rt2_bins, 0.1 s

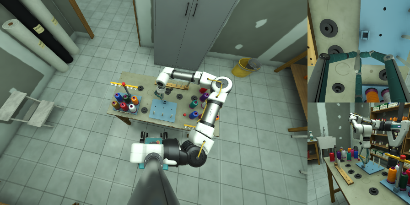R 496 -50 98, 1 0 -100, -80 60 -1, 7, tips 0 -11 198, 7 5 199, -9 5 199. Base. Camera 74 -5 1037, 36 2 -93, 3 -100 0

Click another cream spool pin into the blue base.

0 117 135 128 128 128 128 255 128 128 128 128 128 128 128 128 128 128 128 128
